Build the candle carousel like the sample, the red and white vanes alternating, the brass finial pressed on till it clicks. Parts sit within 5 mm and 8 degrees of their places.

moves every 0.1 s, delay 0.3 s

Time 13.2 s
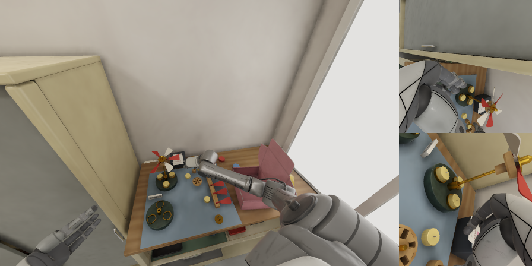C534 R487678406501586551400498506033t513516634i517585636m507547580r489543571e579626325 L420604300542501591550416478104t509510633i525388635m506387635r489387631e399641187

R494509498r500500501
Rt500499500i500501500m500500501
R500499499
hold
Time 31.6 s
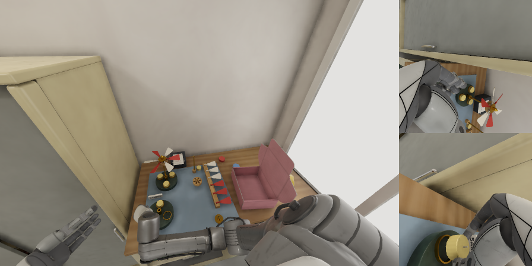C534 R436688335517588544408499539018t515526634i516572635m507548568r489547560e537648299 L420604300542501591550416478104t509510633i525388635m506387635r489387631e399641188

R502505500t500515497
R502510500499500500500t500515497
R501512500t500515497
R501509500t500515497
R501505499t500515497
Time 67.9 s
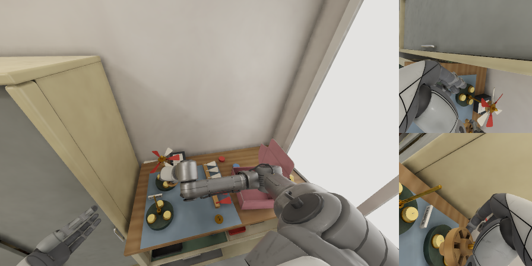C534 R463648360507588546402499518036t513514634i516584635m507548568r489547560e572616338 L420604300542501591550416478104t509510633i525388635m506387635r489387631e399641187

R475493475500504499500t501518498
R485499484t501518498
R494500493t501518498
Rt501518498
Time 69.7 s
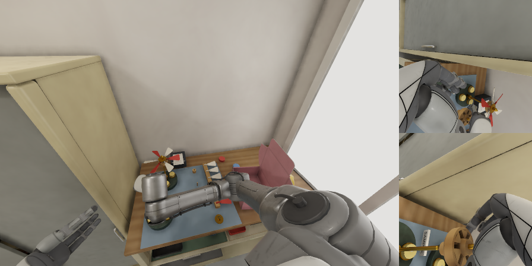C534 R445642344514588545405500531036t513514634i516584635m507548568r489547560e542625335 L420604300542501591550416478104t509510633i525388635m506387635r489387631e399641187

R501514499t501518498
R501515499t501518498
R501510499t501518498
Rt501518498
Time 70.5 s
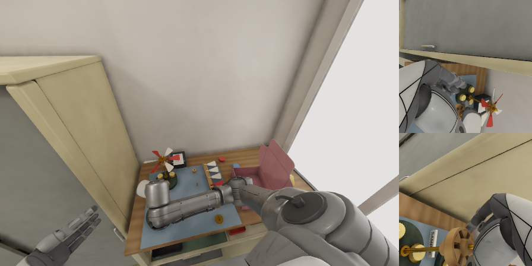C534 R445652344513589544405498531036t513514634i516584635m507548568r489547560e545628332 L420604300542501591550416478104t509510633i525388635m506387635r489387631e399641187

Rt499505501i500500502m500500503r500499501
Rt498492502i500517502m500499506r500498504
Rt497484501i500522500m500501508r500499506
Rt497478498i501522497m500500507r500499506
Rt498484497m500500506r500499506
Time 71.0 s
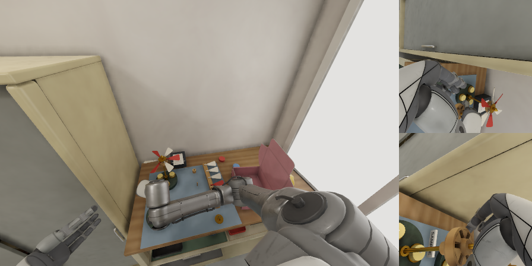C534 R445651344513589544405498531037t513514635i516587637m507548570r489546561e545628332 L420604300542501591550416478104t509510633i525388635m506387635r489387631e399641187

Ri500506498m500499504r500499505
hold
hold
Rt500499500
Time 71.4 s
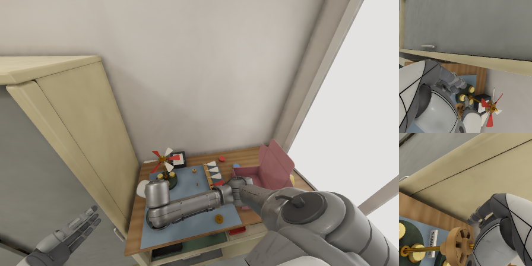C534 R445652344513589544405498531071t509492634i517611635m507548579r489544569e545628332 L420604300542501591550416478104t509510633i525388635m506387635r489387631e399641187

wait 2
R501485499t501505501i500492502
R503472500t501509501i500489502e493489511
R510475505499501500500t502511501i500487501
R519488510498504501500t502510500i500489500
R530501515498509503500t502509499i500491497
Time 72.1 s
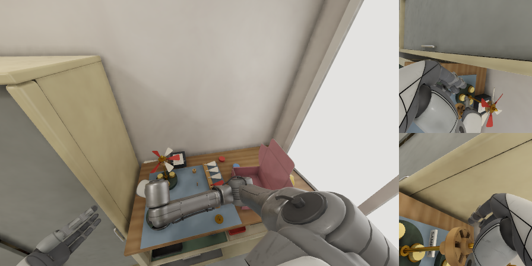C534 R445650344513589544405498531072t509491633i516611635m507547580r489544571e545628333 L420604300542501591550416478104t509510633i525388635m506387635r489387631e399641187

R539511518497513504500t502509496i500491493
R543517518496516505500t502509493i500491491
R542519516495517506500t502510490i500491491
R540521514495517506500t502510492i500491495e537507482
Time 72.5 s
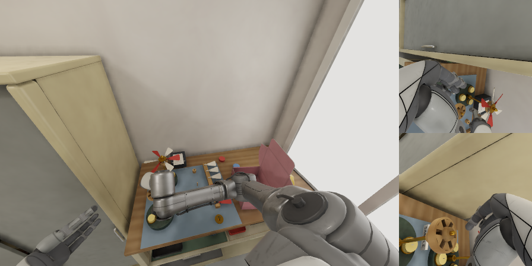C534 R452644347513590541407497537050t511505634i516594635m507547580r489544571e550626334 L420604300542501591550416478104t509510633i525388635m506387635r489387631e400641187

R541522513496517505500t502510495i501490497
R541522511496517505500t501508498i501490499
R541523510496518505500i501490500
R541523508496518505500t501503500i501495500
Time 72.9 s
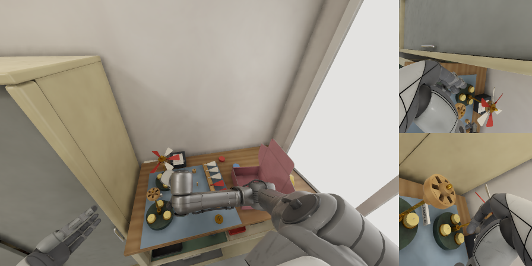C534 R469652354514594531419493558030t514518624i516581624m507547580r489544571e567630327 L420604300542501591550416478104t509510633i525388635m506387635r489387631e399641187

R541523507496517505500t501503500i501495500
R541524506495517505500t501505500e529502474
R542525505495517506500i500498500e528500474
R542525503496517506500t501505500e525501472
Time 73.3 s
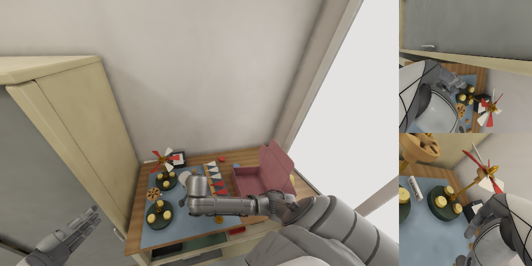C534 R487662358513597520437492577017t516525622i518570624m507547580r489544571e581633316 L420604300542501591550416478104t509510633i525388635m506387635r489387631e399641187

R541524502496518505500t500502500e522502470
R541525500496518505500t500503499i500497499m500500499e519501470
R541525499496517505500t500501500i499500500m500499500
R540526497496515504500t500501500i500499500
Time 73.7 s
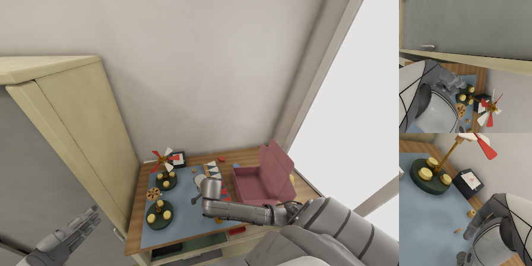C534 R504673360508599510459494591010t516531622i518567624m507547580r489544571e594633304 L420604300542501591550416478104t509510633i525388635m506387635r489387631e399641188

R538526496497513504500t500504500i500497499m500500499r500500499
R529522496498508503500t500501500i500501500m500500501r500499500
R519516496499504501500
R509509497
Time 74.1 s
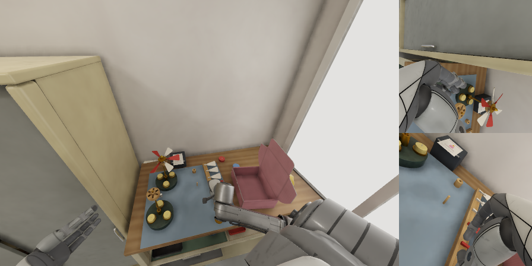C534 R521684360502600502483499599008t517533622i518567624m507547580r489544571e602633291 L420604300542501591550416478104t509510633i525388635m506387635r489387631e399641188

hold
hold
hold
hold
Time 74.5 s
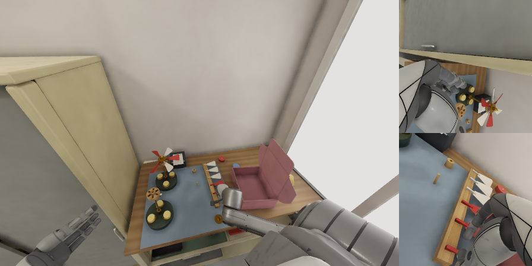C534 R530692359500600499491500600007t517534622i518567624m507547581r489543571e605632284 L419604300542501591550416478104t509510633i525388635m506387635r489387631e399641188

hold
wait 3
R500506500
R500513500
R500514499
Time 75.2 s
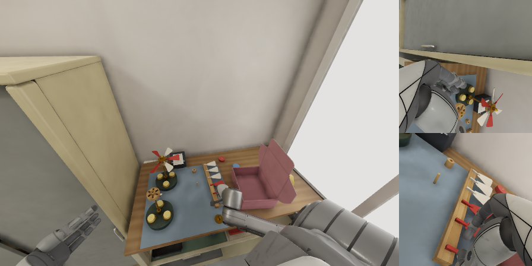C534 R530692359500600500491500600007t517534622i518568624m507547581r489543571e605633284 L420604300542501591550416478104t509510633i525388635m506387635r489387631e399641188

R500510499
R500506499
Re501499502
hold
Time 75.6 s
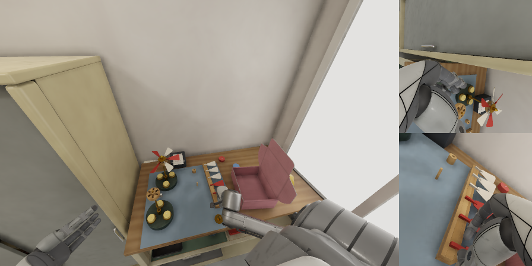C534 R530697359500600500491500600007t517534622i518568624m507547581r489543571e604634283 L420604300542501591550416478104t509510633i525388635m506387635r489387631e399641188

hold
Rt500501500i500499500
Rt501504500i501495500
hold
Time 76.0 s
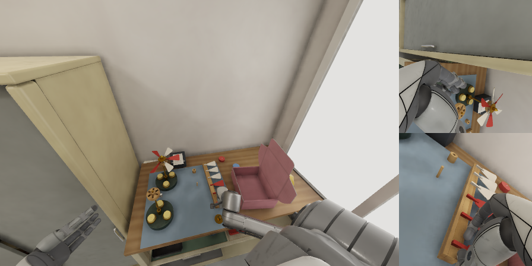C534 R530698359500600500491500600007t517534622i518568624m507547581r489543571e604634283 L420604300542501591550416478104t509510633i525388635m506387635r489387631e399641188

Rt500504500i500495500
Rt501504500i500495500
Rt501504500i500495500
Rt501504500i501495500
Rt501504501i501495500
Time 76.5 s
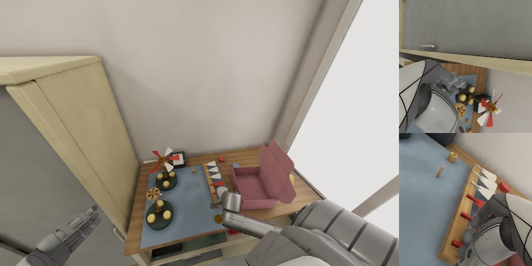C534 R530698359500600500491500600000t518538622i519562624m507547581r489543571e604634283 L420604300542501591550416478104t509510633i525388635m506387635r489387631e399641188

Rt500499500i500499500
Rt500502499i500497498m500500499
Rt501504498i501496497m500500497r500501498
Rm500500496r500500497
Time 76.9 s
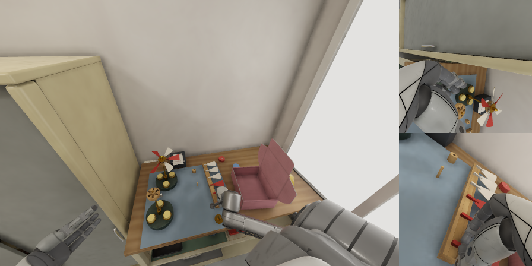C534 R530698359500600500491500600000t518542623i520558625m507547581r489543571e604634284 L420604300542501591550416478104t509510633i525388635m506387635r489387631e399641188

Rt501506498i501495497r500500497
R500498499t501507498i501494497m500500497r500500497
R500494499i501493497m500500497r500500497
R500489499t501508497i501492496m500500497r500500497
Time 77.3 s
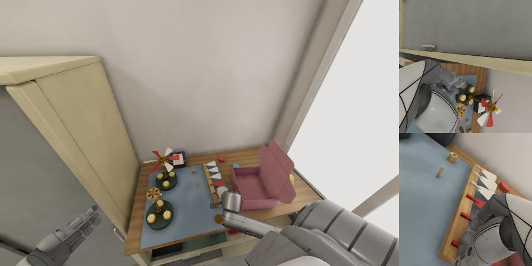C534 R530698359500600500491500600000t518541622i520557624m507547577r489543569e604634284 L420604300542501591550416478104t509510633i525388635m506387635r489387631e399641188

R501486499t501508497m500500497r500501497
R499482499t501509497m500500497r500501497
R492476499500497500500
R483470498500493500500t501509496m500500497r500501498
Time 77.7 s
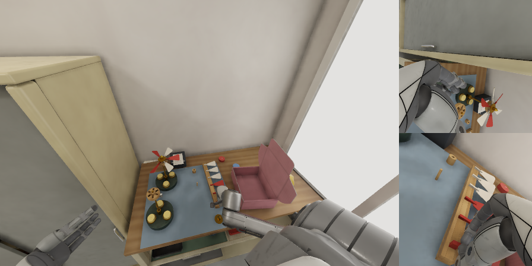C534 R530695359500600500491500600000t518542623i520557624m507547574r489543565e605633284 L420604300542501591550416478104t509510633i525388635m506387635r489387631e399641188

R476469497500488500500e500492524
R471472497499484500500e500489530
R469474498499482500500t501509496m500501498r500501498
R469475497499481501500
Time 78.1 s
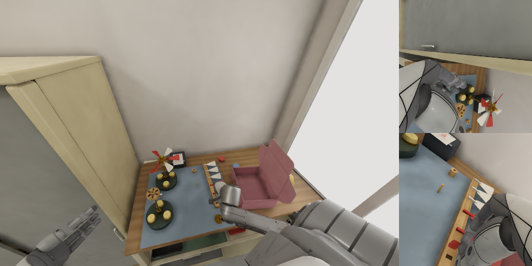C534 R525684359500600500484500599000t518542623i519557624m507547570r489545562e605632287 L419604300542501591550416478104t509510633i525388635m506387635r489387631e399641188

R469476497499481501500
R468477497499481501500
R467477497499481501500
R467478496498481501500
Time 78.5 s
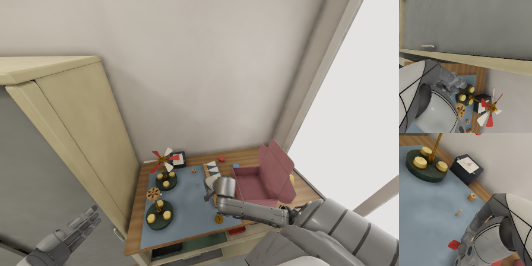C534 R512674358500600499459501591000t518542623i519557624m507548568r489546560e605628299 L420604300542501591550416478104t509510633i525388635m506387635r489387631e399641187

R467478497498481501500
R467479497499481501500
R467479497499481501500
R467479497499481501500
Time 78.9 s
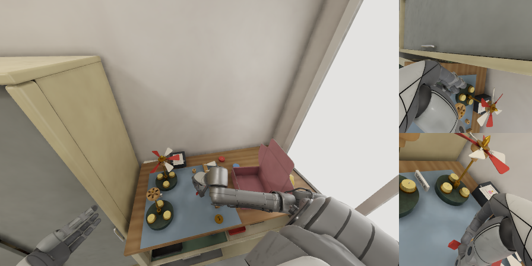C534 R498665356500600497435502576000t518542623i519557624m507548568r489546560e600623313 L420604300542501591550416478104t509510633i525388635m506387635r489387631e399641187

R466479497499482501500
R466480497498482501500
R466480497498481502500
R466481497499481502500
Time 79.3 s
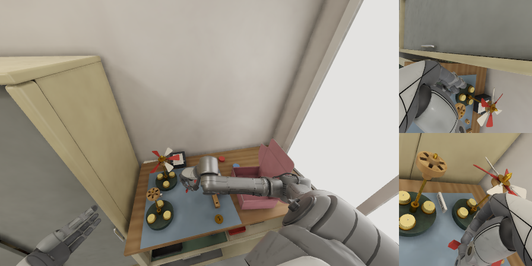C534 R484656355501600496417503555000t518542623i519557624m507548568r489546560e592618326 L420604300542501591550416478104t509510633i525388635m506387635r489387631e399641187

R465482497499482501500
R465482497499482501500
R465482496499481501500
R464484496499482501500
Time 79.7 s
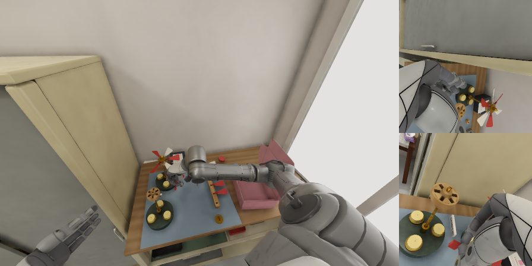C534 R469649354501600495405502531000t518542623i519557624m507548568r489546560e581612338 L420604300542501591550416478104t509510633i525388635m506387635r489387631e399641187

R462487496499484501500
R461491496499486501500
R471499497500491501500
R483506498500496501500
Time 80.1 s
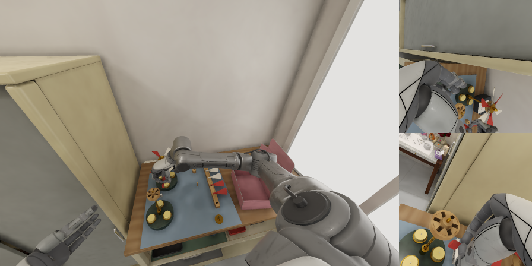C534 R454642353502600494400502504000t518542623i519557624m507548568r489546560e567605348 L420604300542501591550416478104t509510633i525388635m506387635r489387631e399641187

R494507498
R499502499
hold
hold
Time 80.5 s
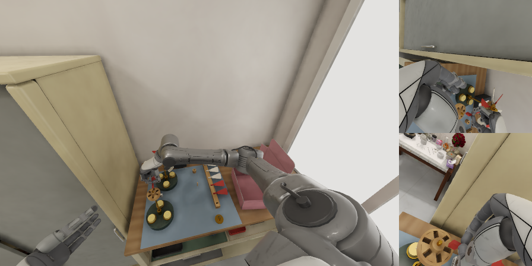C534 R443643352502600493400502492000t518542623i519557624m507548568r489546560e554604351 L420604300542501591550416478104t509510633i525388635m506387635r489387631e400641187

R502503498501498500500
R503507498502496500500
R502508498502496501500
R502506499
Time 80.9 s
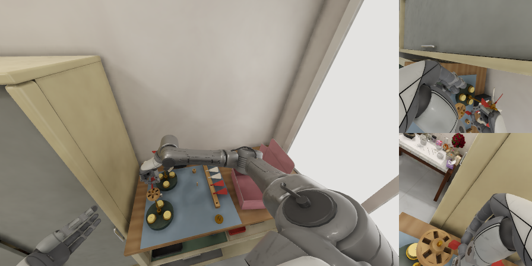C534 R442643352502600493400501492000t518542623i519557624m507548568r489546560e553604351 L420604300542501591550416478104t509510633i525388635m506387635r489387631e399641187

R501503499
hold
hold
hold
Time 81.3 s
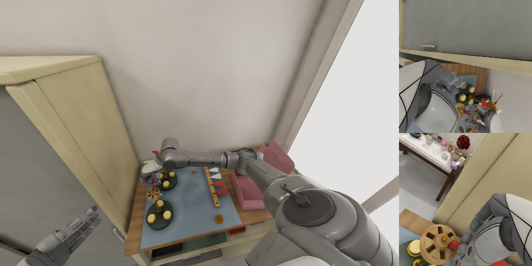C534 R443646352501600495401501488000t518542623i519557624m507548568r489546560e554605350 L420604300542501591550416478104t509510633i525388635m506387635r489387631e399641187

R501503499
R501506499
R501506499
R501504499
R501502499
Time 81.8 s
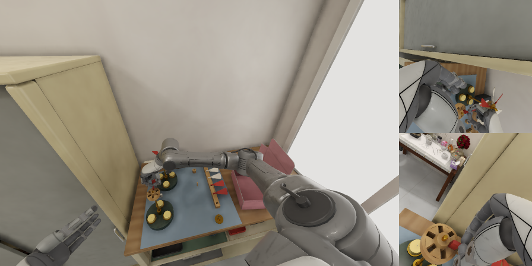C534 R443648352501600495401501488000t518542623i519557624m507548568r489546560e554606350 L420604300542501591550416478104t509510633i525388635m506387635r489387631e399641187

hold
hold
R501499499499500499500t501505498i501496498
Rt500499500i500499500
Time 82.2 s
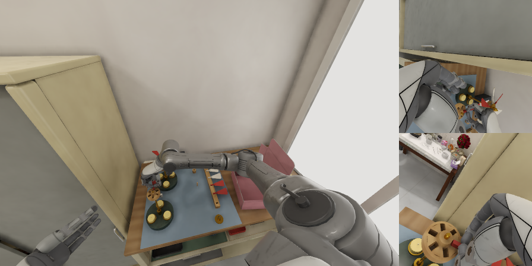C534 R443649352501600495401500488000t518542623i519557624m507548568r489546560e554607349 L420604300542501591550416478104t509510633i525388635m506387635r489387631e399641187

R500499499498500500500i500501500
R500498499t500499500
R501491499500500500500t500498500i500503500m500500501r500500501
R503485500503501500500t499495500i499506500m500499506r500498505
R511485502503502500500t499493500i499509500r500497507
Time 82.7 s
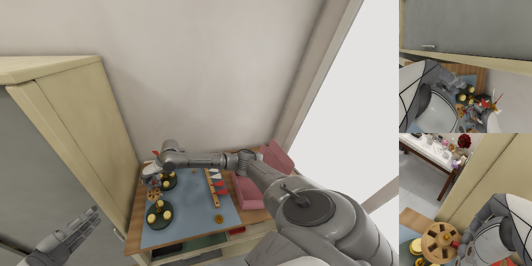C534 R443649352502600494401501488000t518541623i519557624m507548568r489546560e554606349 L420604300542501591550416478104t509510633i525388635m506387635r489387631e399641187

R522491504501504500500m499500507r500497507
R533500509500510500500m499500507r500499506
R539508513500516500500t500499500
R538513513501519500500r500501503
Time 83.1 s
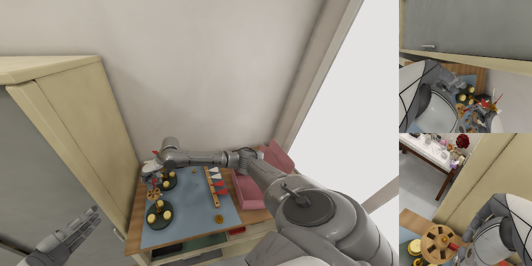C534 R445645353502600496401501489002t517537623i519564624m507547573r489544564e556604350 L420604300542501591550416478104t509510633i525388635m506387635r489387631e400641187

R535515513501519500500
R533517514501519500500
R533517515501519499500
R533517515501520499500
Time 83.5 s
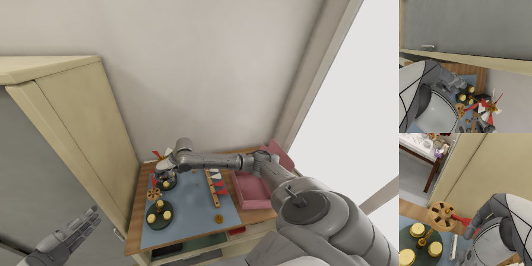C534 R459647357501600496400501510007t517534623i518568624m507547579r489543570e570607346 L420604300542501591550416478104t509510633i525388635m506387635r489387631e399641187

R532518516501520499500
R531518517501519499500
R530518517501519499500
R530519518501520500500
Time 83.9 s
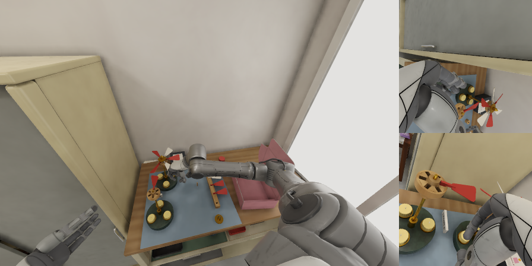C534 R473654364500600497407501538007t517534623i518568624m507547579r489544571e583611338 L420604300542501591550416478104t509510633i525388635m506387635r489387631e399641187

R529519518501520500500
R528519519501519499500
R528519520501519499500
R527519521501519499500
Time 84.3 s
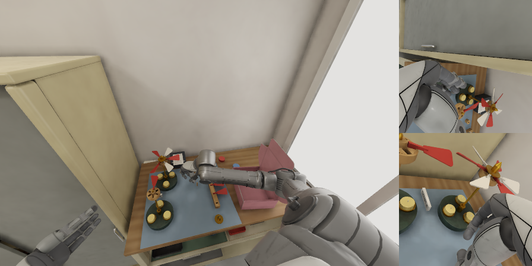C534 R486663372499600497422501563007t517534623i518568624m507547579r489544571e590616329 L420604300542501591550416478104t509510633i525388635m506387635r489387631e399641187

R527520521501520499500m500500501
R526520521501520499500
R525520522502519499500
R525520523502519499500e492511492
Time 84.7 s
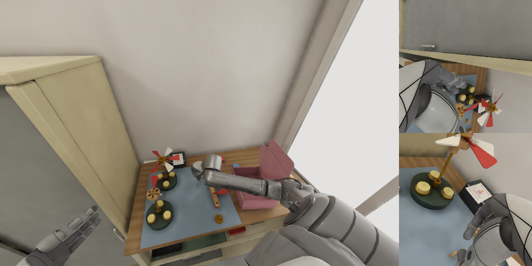C534 R498671381499600498443501582007t517534623i518568624m507547579r489544571e593622321 L420604300542501591550416478104t509510633i525388635m506387635r489387631e399641187

R523520523501519499500e489511495
R523522526501519499500e486511497
R523524526501516500500
R518520522501510500500
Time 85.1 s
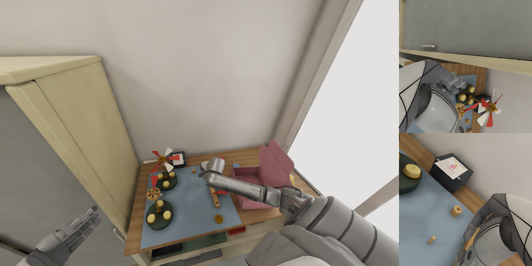C534 R510680391500600499468501595007t517534623i518568624m507546580r489544571e591627316 L420604300542501591550416478104t509510633i525388635m506387635r489387631e399641187

R512516515501505499500
R505508507
R501502501
hold
